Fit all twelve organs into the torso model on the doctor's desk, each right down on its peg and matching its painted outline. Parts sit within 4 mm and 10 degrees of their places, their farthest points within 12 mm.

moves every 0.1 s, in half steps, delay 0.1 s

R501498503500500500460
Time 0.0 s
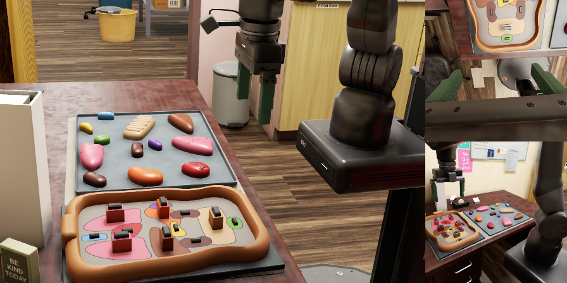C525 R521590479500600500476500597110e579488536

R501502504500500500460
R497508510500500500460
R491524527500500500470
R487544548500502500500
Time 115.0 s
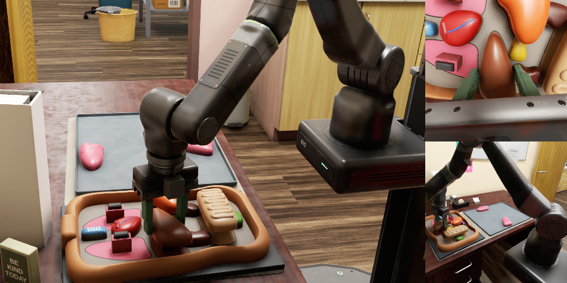C525 R483648470499600500587501549055e538522502

R501502503500500500511
R503500503
hold
hold
R501498503
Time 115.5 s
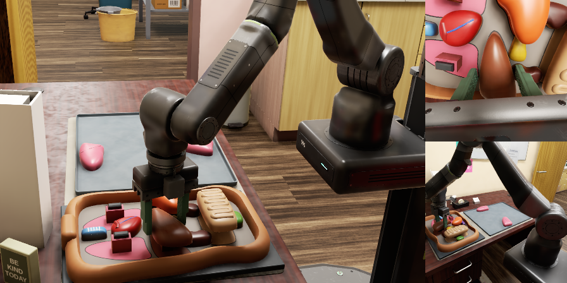C525 R483648470499600500587501549067e539522503

hold
R501496503
R501488503
R501474503
R501456503
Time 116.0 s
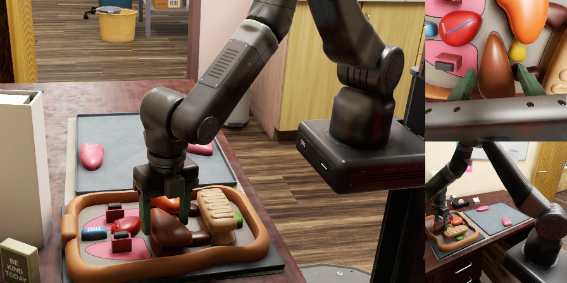C525 R483647470499600500587501549066e539522503

R501448504499500502517
R503462516500498500500
R504480533500494500500
R506494561500488500500
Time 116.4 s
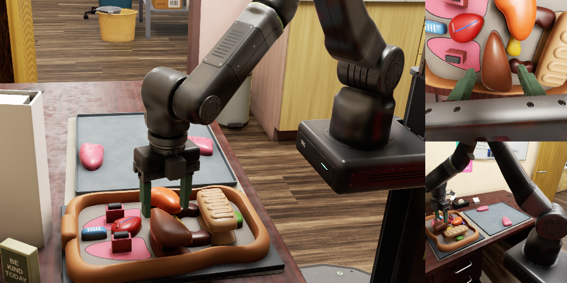C525 R484638471499600500587501549066e542516506

R509496589500482500500
R513498616500476500500
R514498633500472500500
R514498639502470501500
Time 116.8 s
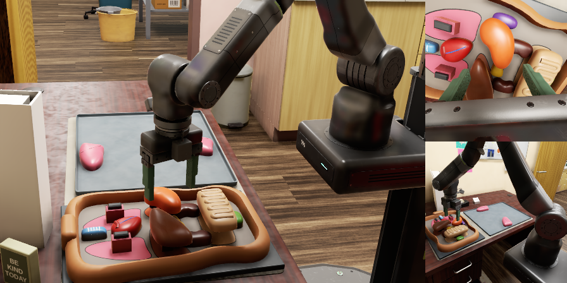C525 R485638489499600500580501560083e542510516

R513498641502470501500
R515498642501470498500
R515500642501472498500
R514500639502472501500
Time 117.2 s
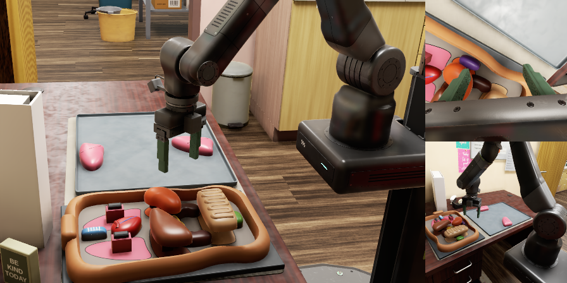C525 R488638520499600499564501577083e542504531

R514500639502470501500
R515506642503470499500
R513514641503470499500
R513528635502472501500
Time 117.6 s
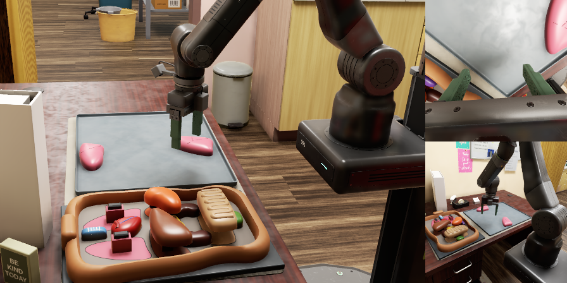C525 R491638546499600499548501588083e540501547

R512542626502474501500
R510546604502478501500
R506542578502484501500
R504528546502490501500
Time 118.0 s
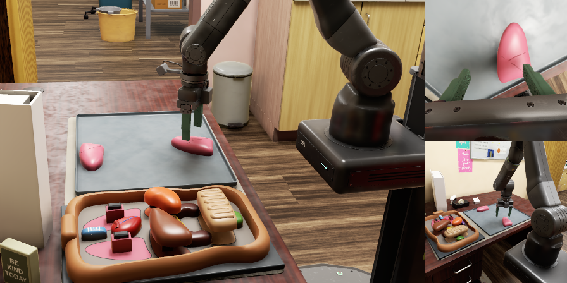C525 R494646577500600499527501596083e532505561

R501516521
R502504507502498501500
hold
hold
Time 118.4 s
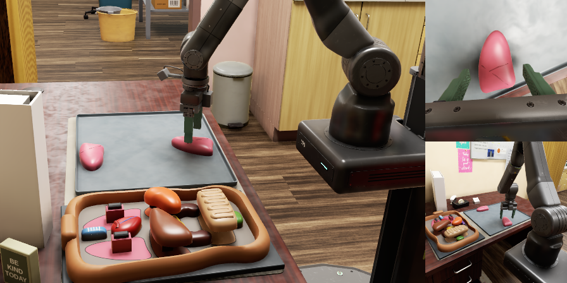C525 R494651584499600500522500597083e528508565

hold
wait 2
R501500496
hold
hold
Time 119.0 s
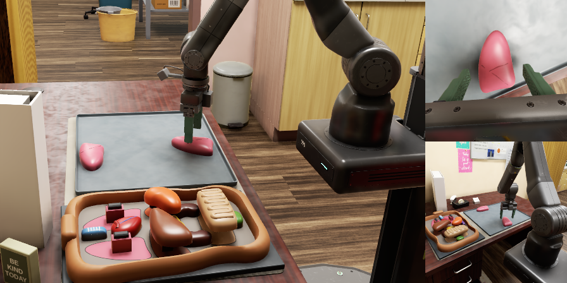C525 R494651583499600500522500597083e528508565

hold
R502514501
R500528500499500497500
R498532499
R501528498
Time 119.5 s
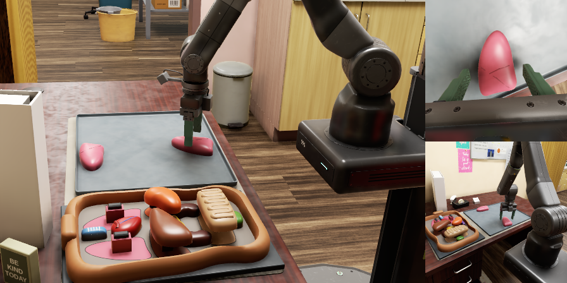C525 R494654583500600500522500597083e525510565

R503520499
R503510499
R502502501
hold
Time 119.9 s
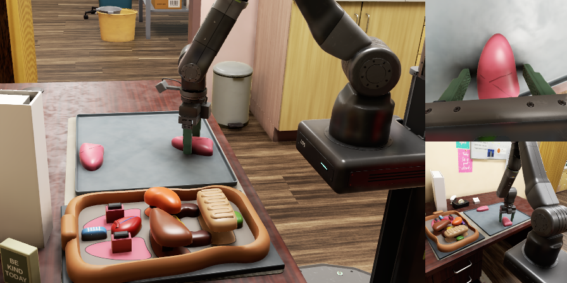C525 R494659583501600500522500597083e522514565

R503500499500500500460
R503500499500500500460
R502498501500500500460
R502498501
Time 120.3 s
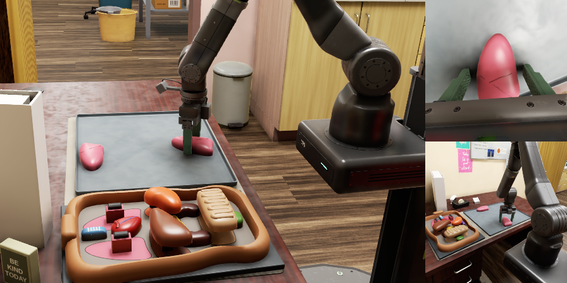C525 R494659583501600500522500597083e521514565

R503498499500500500460
R501498498500500500490
R503498499500500500490
R502498501500500500490
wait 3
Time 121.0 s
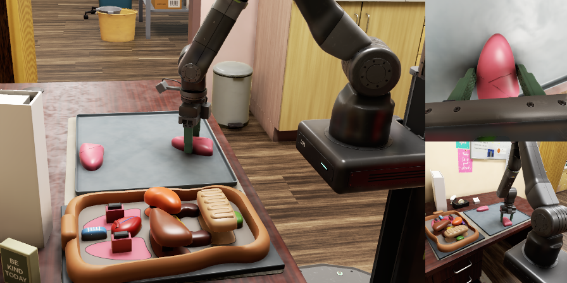C525 R494659583501600500522500597065e522514566

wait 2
R503490499
R503476499
R501446498
R501418496
R498410487500498500500
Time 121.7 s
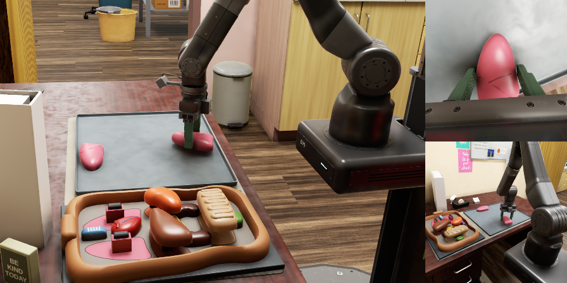C525 R494653583501600500522500597065e526510565

R495420471500496500500
R487450443500494500500
R480476418500492500500
R473492395500490500500
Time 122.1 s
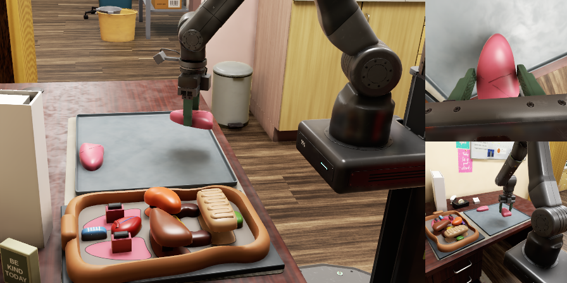C525 R492638579501600500521500598065e538500561

R470498379500488500500
R468500370500488500500
R467498367497488501500
R467498369497488501500
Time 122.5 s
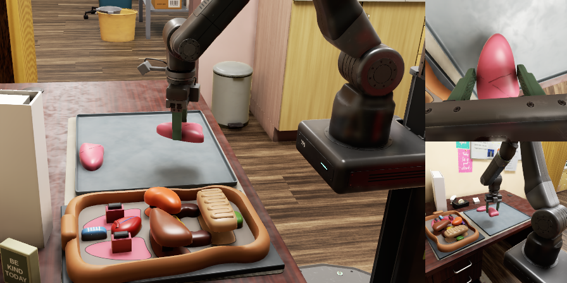C525 R485637551501600501511499599065e538502547

R468498370500488500500
R468498370500488500500
R467498369497488501500
R467498369497486501500
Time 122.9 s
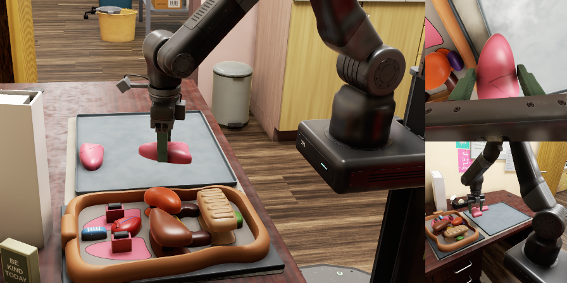C525 R478637522501600501502499600065e536507532

R467500369498486499500
R467500369498488499500
R468500372500488500500
R469502376499488502500
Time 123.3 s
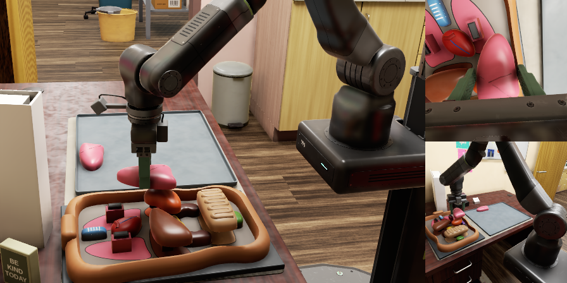C525 R471637493501600501493500600065e534515518

R470506385497490501500
R475506408498492499500
R482506431498492499500
R490502459
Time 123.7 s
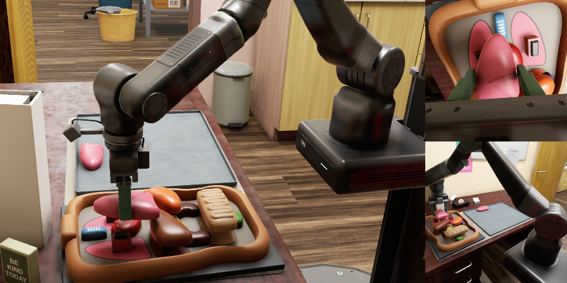C525 R464639468501600501485499599065e531527505

R495500484
R497498497499500502500
hold
R501496503
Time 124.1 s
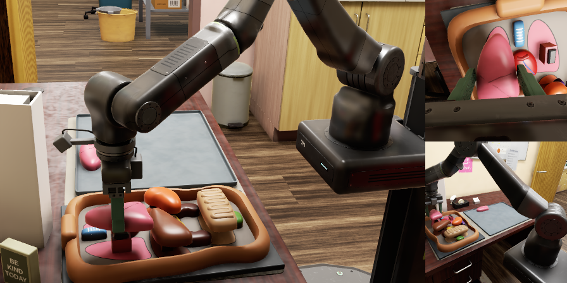C525 R462639462501600500483500598065e530531502

hold
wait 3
R503496505
hold
hold
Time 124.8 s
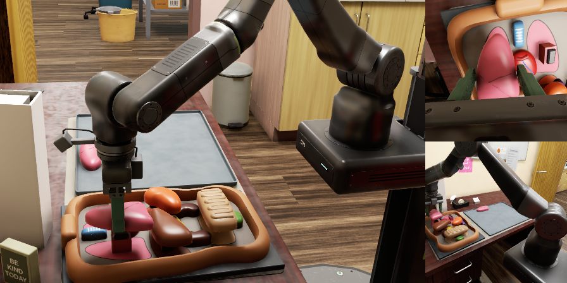C525 R463639463500600500483500598065e530531502

hold
R499506504
R496514505501500498500
R496520505
R499522504
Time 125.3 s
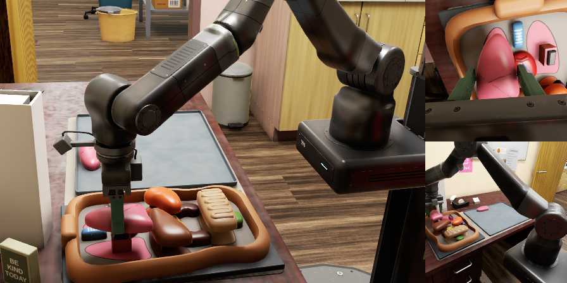C525 R462641463501600501483500598065e529532502

R501522503
R501520503
R501518503
R501518503
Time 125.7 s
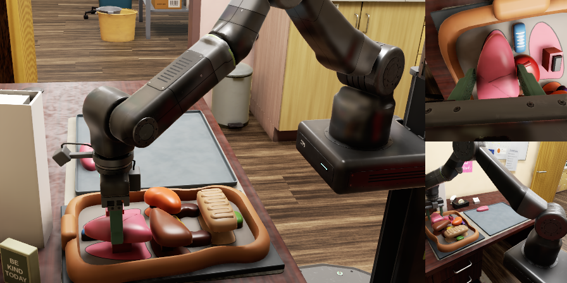C525 R462647463501600501483500598065e528535500

R503514503
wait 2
R501504504
R501502504500500500511
R501500503
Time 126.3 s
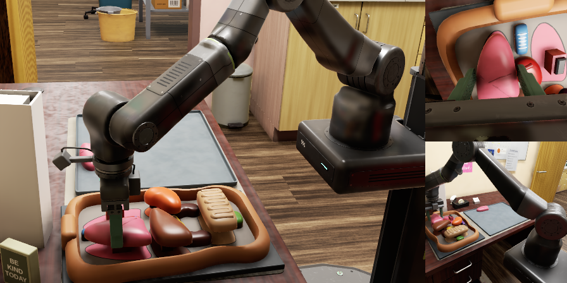C525 R462648463501600500483500598065e527536500

hold
hold
hold
hold
R501496503
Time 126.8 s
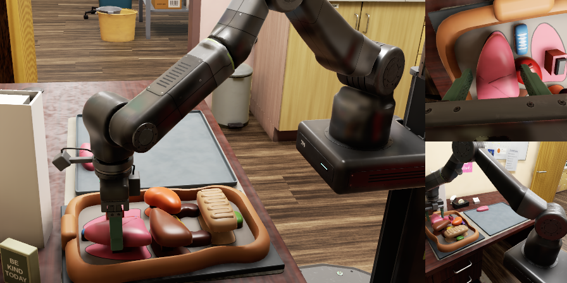C525 R462648463501600500483500598076e527536500

R501486503
R501474503
R501458503
R499448504500498500493
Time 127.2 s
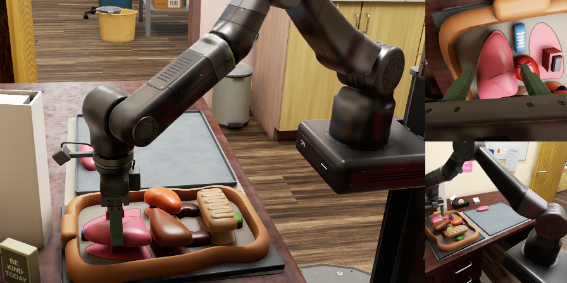C525 R462645463501600500483500598076e528535501

R498458514500494500500
R493480527500488500500
R485494552500476500500
R477498577500464500500
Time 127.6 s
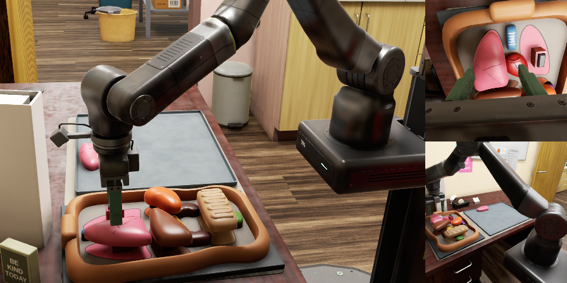C525 R460638467501600501476500597069e529530504

R470496600498456499500
R468496614500448500500
R466498619500444500500
R463498621500444500500
